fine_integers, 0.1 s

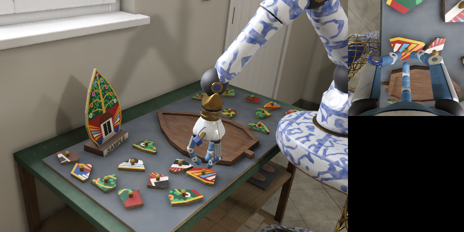R 314 362 73, 0 0 -100, 97 -26 0, 22, tips 0 -19 147, 17 9 146, -16 9 146. Base. Camera -149 1094 653, 56 -69 -45, -75 -65 6
31386,36202,7302,24913,19106,-40,2220,0,-1933,14682,1660,941,14628,-1644,930,14638,0,0,0

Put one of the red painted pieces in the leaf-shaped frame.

31453,36268,6399,24931,19078,-49,2258,0,-2005,14632,1618,982,14640,-1623,999,14641,16,-9,1
